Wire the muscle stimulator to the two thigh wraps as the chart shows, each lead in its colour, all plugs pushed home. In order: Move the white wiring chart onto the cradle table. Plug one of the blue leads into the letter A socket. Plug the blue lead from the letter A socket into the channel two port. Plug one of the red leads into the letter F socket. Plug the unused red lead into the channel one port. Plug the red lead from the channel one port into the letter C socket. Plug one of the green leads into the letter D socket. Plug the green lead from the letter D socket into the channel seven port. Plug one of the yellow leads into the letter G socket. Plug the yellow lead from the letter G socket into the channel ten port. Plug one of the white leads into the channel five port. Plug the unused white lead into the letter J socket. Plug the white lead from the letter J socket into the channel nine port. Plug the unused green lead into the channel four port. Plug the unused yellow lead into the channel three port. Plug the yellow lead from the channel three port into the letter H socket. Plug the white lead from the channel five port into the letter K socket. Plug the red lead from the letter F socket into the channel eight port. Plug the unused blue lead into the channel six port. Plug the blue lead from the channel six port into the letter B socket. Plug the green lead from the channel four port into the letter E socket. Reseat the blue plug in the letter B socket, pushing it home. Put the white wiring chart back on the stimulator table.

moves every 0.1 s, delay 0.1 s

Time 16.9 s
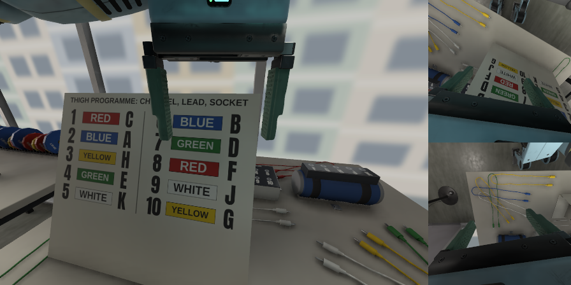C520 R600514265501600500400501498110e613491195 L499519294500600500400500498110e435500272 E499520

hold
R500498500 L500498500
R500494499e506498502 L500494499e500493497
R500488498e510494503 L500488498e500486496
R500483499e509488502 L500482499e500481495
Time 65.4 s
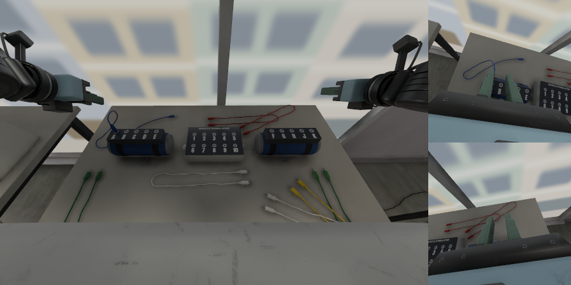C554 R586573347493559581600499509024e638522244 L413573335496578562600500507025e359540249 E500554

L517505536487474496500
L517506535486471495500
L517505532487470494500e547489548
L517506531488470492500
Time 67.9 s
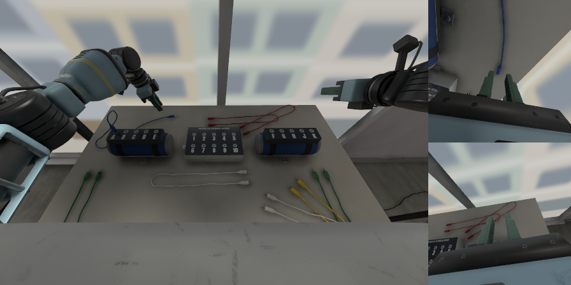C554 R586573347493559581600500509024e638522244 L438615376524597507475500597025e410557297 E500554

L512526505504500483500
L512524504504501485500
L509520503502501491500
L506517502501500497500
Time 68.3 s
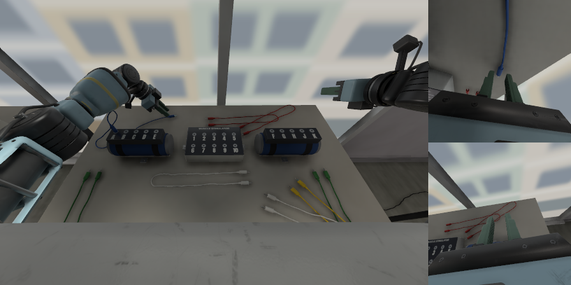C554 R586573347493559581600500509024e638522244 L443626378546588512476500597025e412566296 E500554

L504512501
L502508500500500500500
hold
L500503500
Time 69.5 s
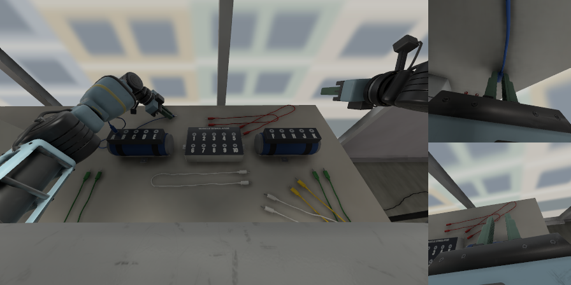C554 R586573347493559581600500509024e638522244 L445631379549587512476500597012e417569297 E500554

L499494500500500503500
L497482500499500506500
L494466499497500511500
L493455497496500516500
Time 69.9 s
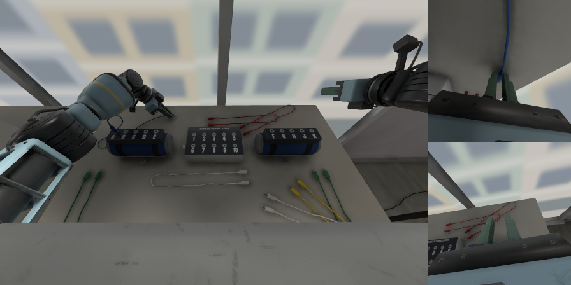C554 R586573347493559581600500509024e638522244 L444628379545589511476500597012e414567296 E500554

L494448495496503519500e503461508
L495446494496507520500
L501448490497512519500
L508453486497517517500
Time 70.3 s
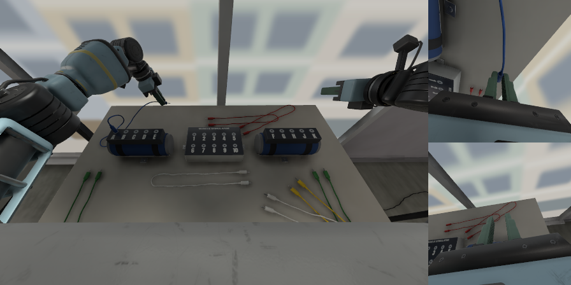C554 R586573347493559581600500509024e638522244 L441606377520598505481499598012e415552299 E500554

L513458483499521517500
L517465481500523517500
L519472479502524517500e499478498
L522477478504525517500e499477498
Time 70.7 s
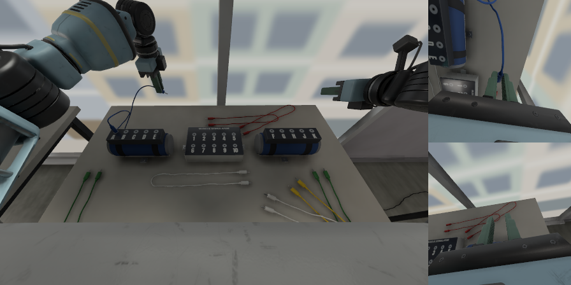C554 R586573347493559581600500509024e638522244 L446587370494600501511499599012e418540300 E500554

L524483477505526517500e498483497
L527487477507527517500e500486498
L528493477509526516500
L529494477510526514500
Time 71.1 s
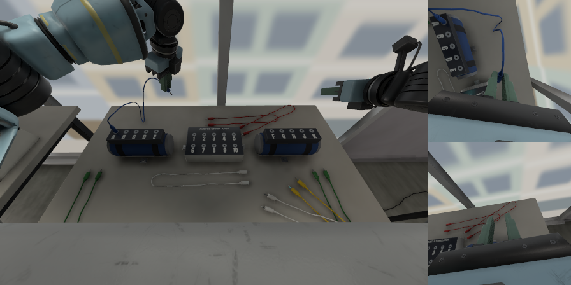C554 R586573347493559581600500509024e638522244 L457579360471594516549500587012e417532298 E500554

L530499477511526513500
L531502477513527512500
L531505478514527510500
L531508478515526509500
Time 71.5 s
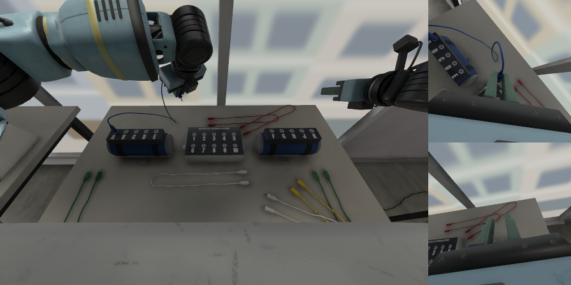C554 R586573347493559581600500509024e638522244 L470578350465582546580500561012e417528298 E500554

L531514479516525507500e507497501
L529522481516525506500e508502503
Re500500500 L523533487515524504500e505515504
L517541492514522502500
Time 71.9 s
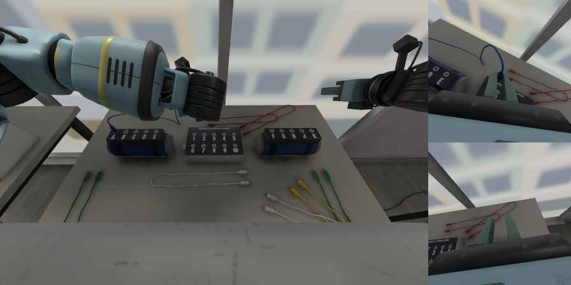C554 R586573347493559581600500509024e638522244 L483584342480563575597500525012e420528298 E500554

L510541495510516501500
L505538497506509500500
L502527499
L501517500501501500500
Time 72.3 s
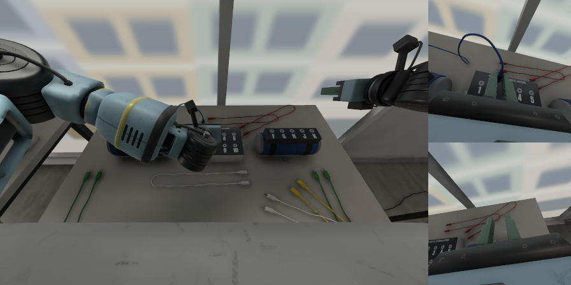C554 R586573347493559581600500509024e638522244 L488600339498551586600500502012e421539300 E500554

L500508501
hold
hold
hold
hold
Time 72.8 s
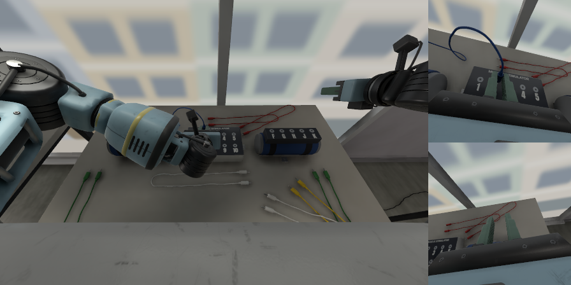C554 R586573347493559581600500509024e638522244 L489606339500550587600500500012e422542301 E500554

L499501501
L499503502
L498505503
L498506504
L498506504501500500500
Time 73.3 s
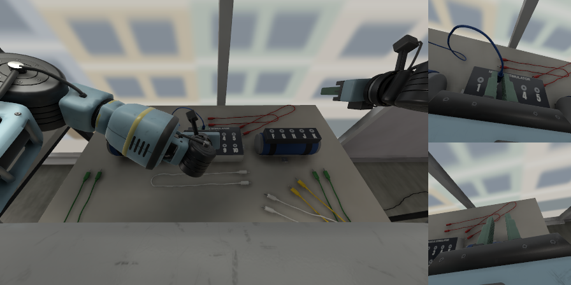C554 R586573347493559581600500509024e638522244 L488608340500550587600500500012e421543301 E500554

L499505503
L500504502
L500504501
L500505501
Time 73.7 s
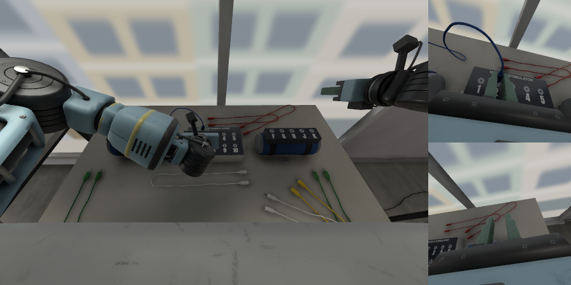C554 R586573347493559581600500509024e638522244 L487610341499549587600500500012e421545301 E500554

L500505501
L500504500
L500505500
L500507501
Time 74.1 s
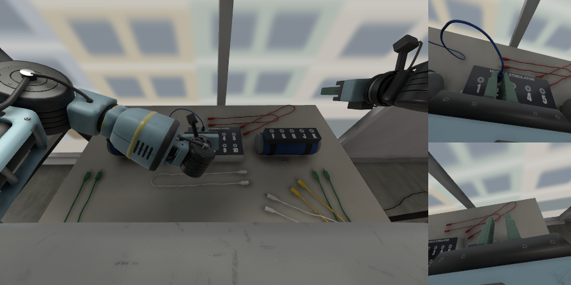C554 R586573347493559581600500509024e638522244 L488612342500549587600500500012e422546301 E500554

L500508501
L500509501
L500510501e503504500
L500512501e503505500
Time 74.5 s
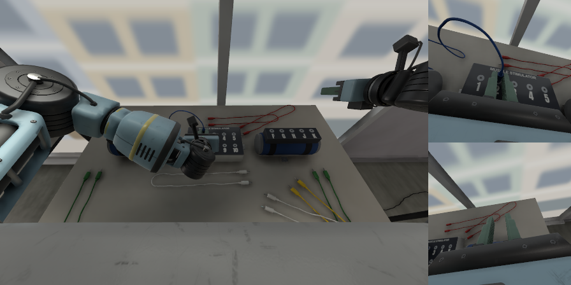C554 R586573347493558581600500509024e638522244 L488614342499548588600500501012e422548301 E500554

L500512501e502506500
Le501505500
hold
hold
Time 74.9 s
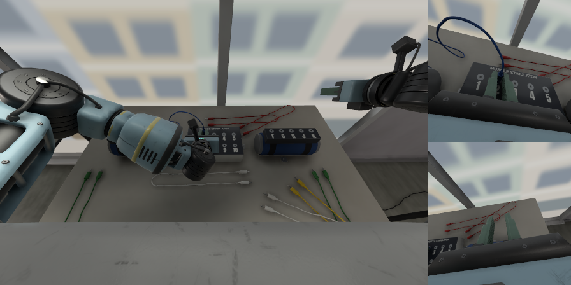C554 R586573347493558581600500509024e638523245 L488615342499546589600500501012e423549302 E500554

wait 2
L500504501
L500498501497500500500
L500497501
L500497500500500500500
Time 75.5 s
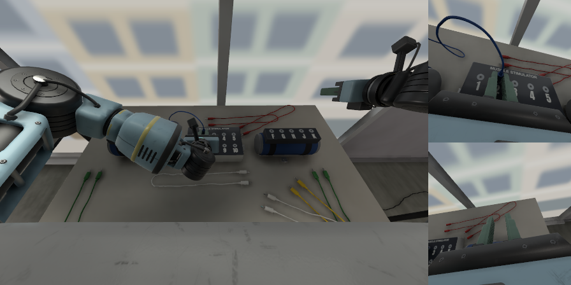C554 R586574347493559581600500509024e638522244 L488615342499548588600500501012e423548301 E500554

hold
hold
hold
L500497500501500500510
hold
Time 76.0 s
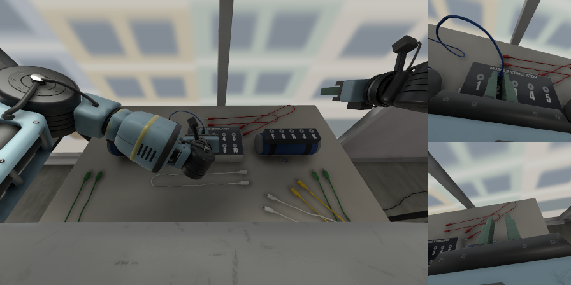C554 R586573347493559581600500509024e638522244 L488615342499549587600500501012e423548301 E500554

hold
hold
L500500495
L500496487499500500500
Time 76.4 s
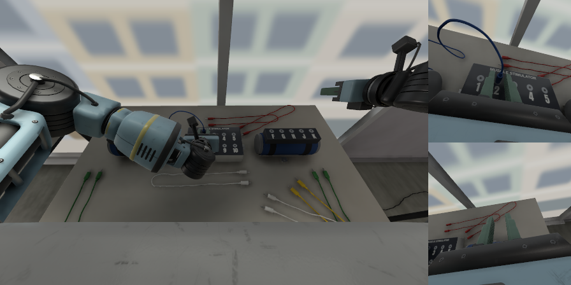C554 R586573347493559581600500509024e638522244 L488614342499548588600500501022e423547301 E500554

L498485479499500500503
L495470473
L491457476499500500500e489469496
L487448487498501500500
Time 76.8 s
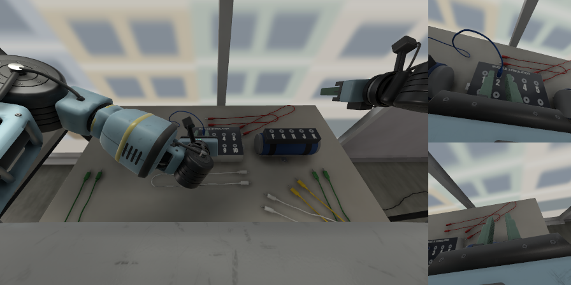C554 R586573347493559581600500509024e638522244 L486604332500549587600500500025e421543301 E500554

L480446498
L471450505498501500500
L460460509497502501500
L452471512498502501500
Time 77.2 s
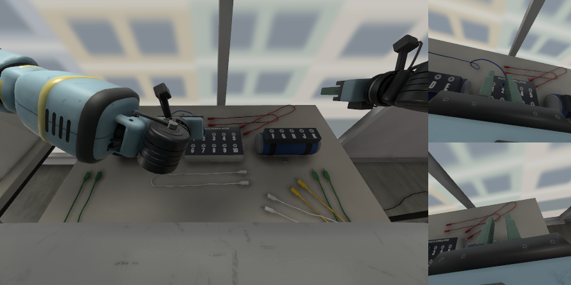C554 R586573347493559581600500509024e638522244 L476582331501552586600500499025e407527294 E500554

L446481514498502500500
L443490514498502500500e440502454
L442495514498502500500e448507452
L442496514498502500500
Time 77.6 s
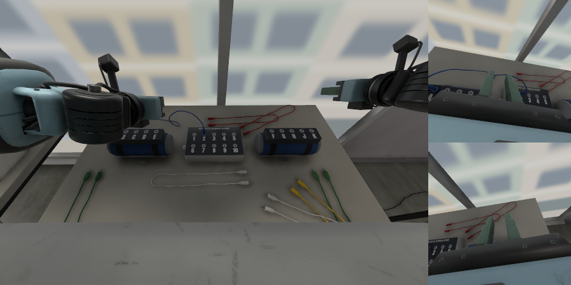C554 R586573347493559581600500509024e638522244 L452575337504555584600500495025e380523276 E500554

L441496515497501500500
L441496515498501500500
L445497514498501500500
L451498512499501501500
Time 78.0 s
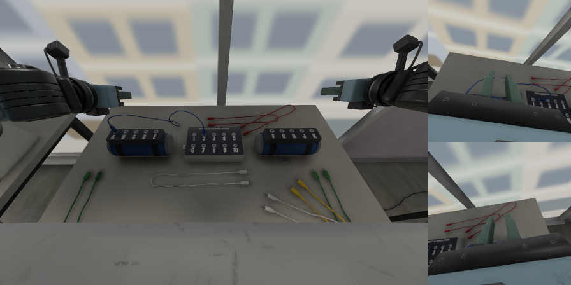C554 R586573347493559581600500509024e638522244 L426573343506558581600500493025e363530255 E500554

L462497509499501501500
L475498506
L487499503
L496500501
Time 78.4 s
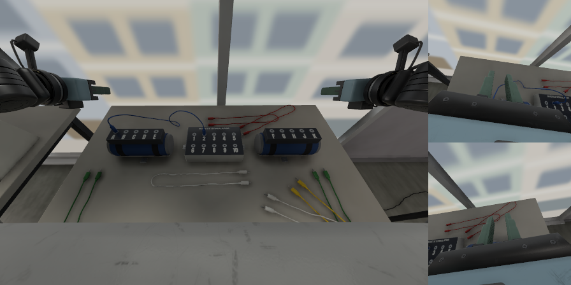C554 R586573347493559581600500509024e638522244 L412572346507559580600500492025e358535245 E500554

hold
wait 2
R501499501501500501500
R502497502502501503500
R504494503503502505500e502502496
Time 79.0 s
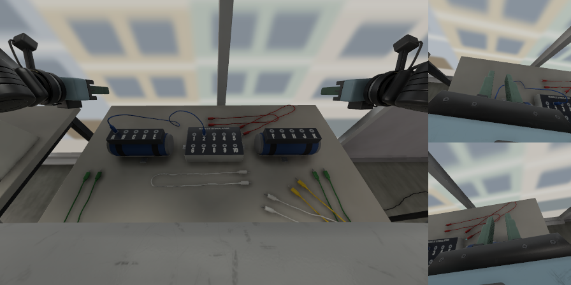C554 R586573347493558581600500509024e638523244 L411572347507559580600500492025e357535244 E500554

R505492505504502507500e503502494
R507489506506502509500e504504491
R509488506507503512500e505507489
R510486506508503514500e506511488
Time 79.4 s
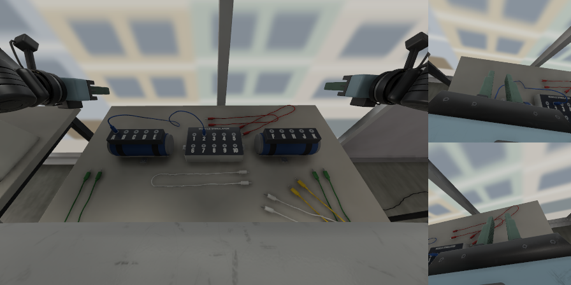C554 R588570349489552585599510506024e639524241 L411572347507559580600500492025e357535244 E500554

R510484506508502515500e506513488
R511483506508502516500e506514488
R512482505509501518500e506516487
R513483503510500520500e506519486
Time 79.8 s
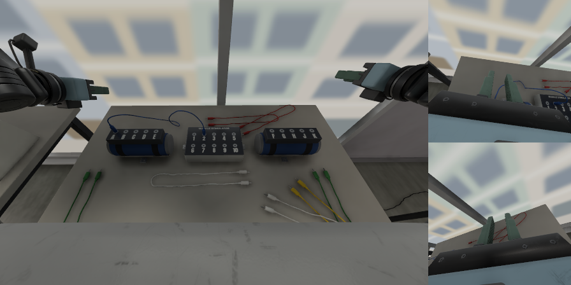C554 R593562352483539591595532505024e642529236 L411572346507559580600500492025e357535244 E500554

R514483502509499521500e506521485
R513484500508498521500e505524486
R512486499508497521500e504526488
R511489498507495522500e503527490
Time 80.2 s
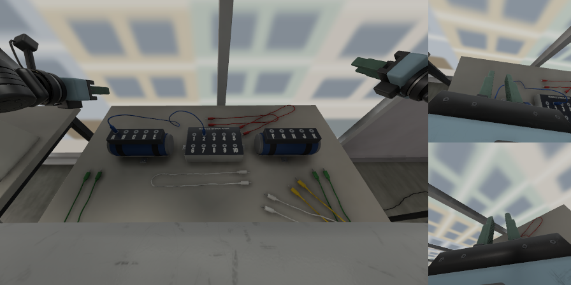C554 R599555352473519594581558511024e644538230 L411572347507559580600500492025e357535244 E500554

R509493497506494522500e502528491
R507497496504492521500e500531494 Le499502500
R503501496502490522500
R498504497501489521500e497533500
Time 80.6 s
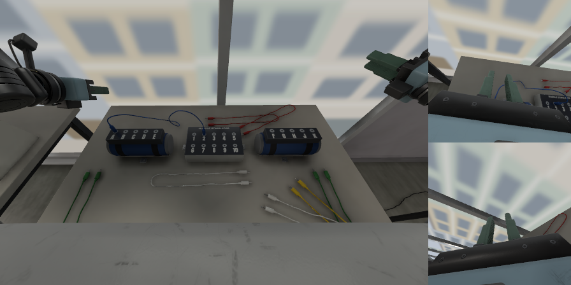C554 R603552351461501592557579523024e645550226 L411572346507559580600500492025e357535244 E500554

R493510498498487519500e495532505
R487515499495485517500e493533509
R480520501492484516500e491533514
R474522502490483515500e489530518
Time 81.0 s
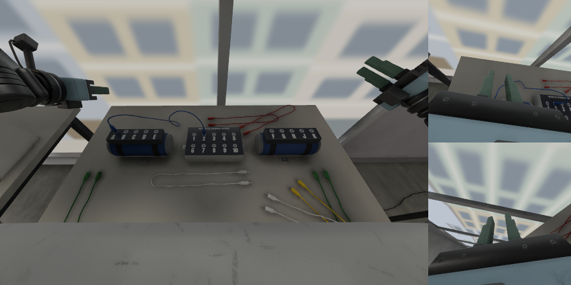C554 R600556350446490583526593528024e643565228 L411572346507559580600500492025e357535244 E500554

R467525502488481512500e487527522 Le499504500
R461528503485480510500e486524526
R456530503482480507500e484521529
R453530502480480504500e482517532
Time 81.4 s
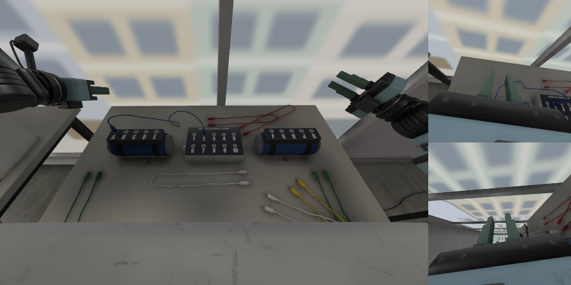C554 R587568351426492567501599513024e637577238 L411572347506559580600500492025e357536244 E500554

R451529501479480501500e481513534
R450531500477481498500e480509536
R451530499476483494500e479504537
R454529498476484490500e478500537
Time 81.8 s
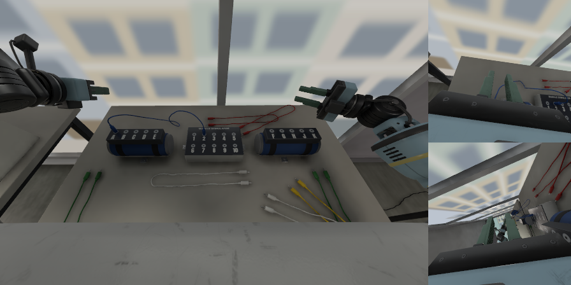C554 R565581351410508543499598480024e629584253 L411572346506559580600500492025e357536244 E500554

R458528498476486487500e476497537
R463526498477489484500e477493535
R468523497478492482500e477489533
R474522498479495480500e477487531
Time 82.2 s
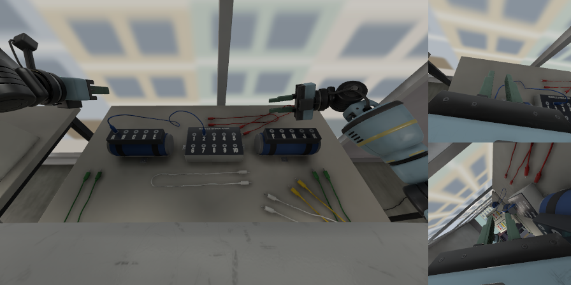C554 R547593350408535515523583449024e618582269 L411572347506559580600500492025e357536244 E500554

R480518500481498478500e477484530
R485516500483500476500e477483527
R491510502486502476500e478481524
R496507503488504477500e479481522
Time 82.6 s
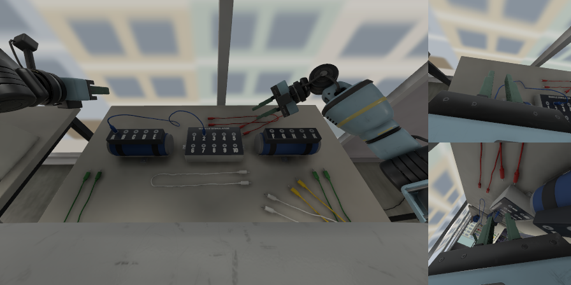C554 R537602350424565496549553430024e608576282 L411572347506559580600500492025e357536244 E500554

R500505504490506477500
R502502505493507478500
R504499506495507480500
R505497506496507482500
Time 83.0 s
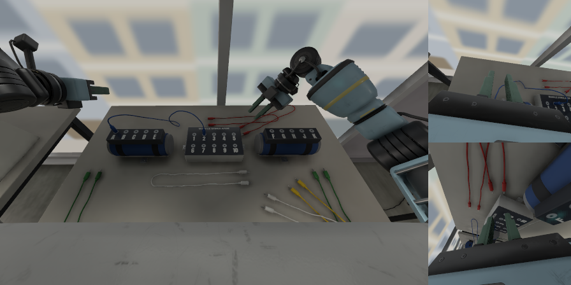C554 R537604351446584489556526421024e600568290 L411572347506559580600500492025e357536244 E500554

R505495505497507484500
R505495505499507486500
R505495504500506488500
R505495504500505491500
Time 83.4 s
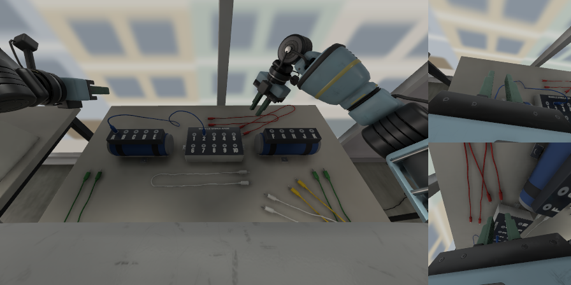C554 R539603353469594489551507414024e594560295 L411572347506559580600500492025e357536244 E500554

R503496503500504494500
R501497502500502496500
hold
hold
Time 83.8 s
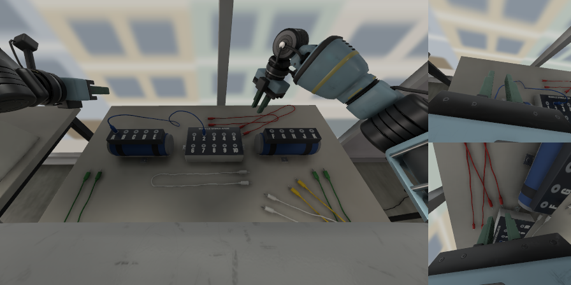C554 R540601355481598491545500411024e591557296 L411572347506559580600500492025e357536244 E500554

R501491499
R501485499
R500497500
R500517500
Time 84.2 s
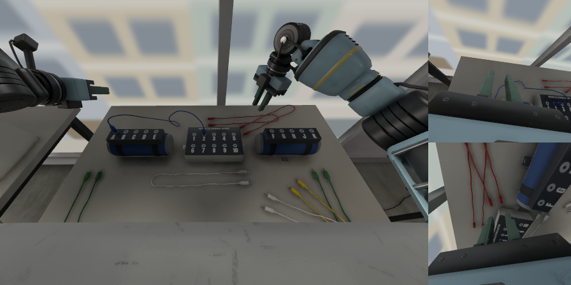C554 R541597355481598491545500411024e591556296 L411572347507559580600500492025e357536244 E500554

R500534501
R500541501
R500534500
R500521500
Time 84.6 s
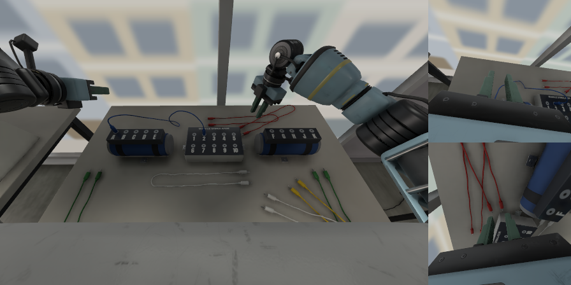C554 R541607355481598490546500411024e591561296 L411572347507559580600500492025e357536244 E500554

R500509500
hold
hold
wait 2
R499505499499500502500
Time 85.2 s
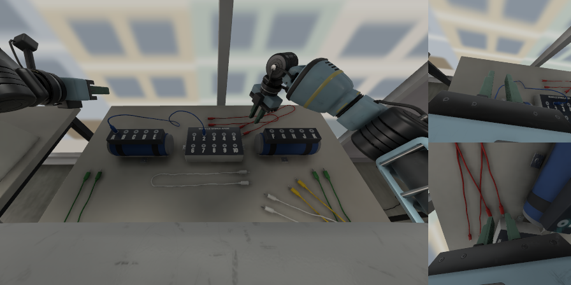C554 R541615355481598491546500411024e591564295 L411572347507559580600500492025e357536244 E500554

R497511498497500505500
R496518497494501510500
R494523495493501515500
R493525495493501516500
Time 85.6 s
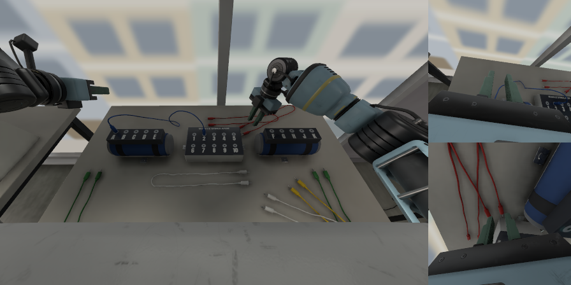C554 R540620354473595486545499411024e591567295 L411572347507559580600500492025e357536244 E500554

R493523495493500514500
R493520496496500508500
R495517498499500503500
R497511499
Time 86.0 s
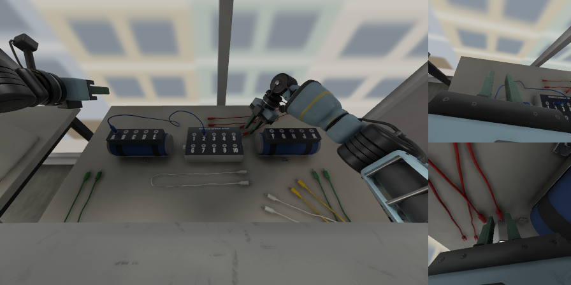C554 R537629352456587478544500410024e589575293 L411572347506559580600500492025e357536244 E500554

R499507499
R500503500
R500502500500500499475
hold
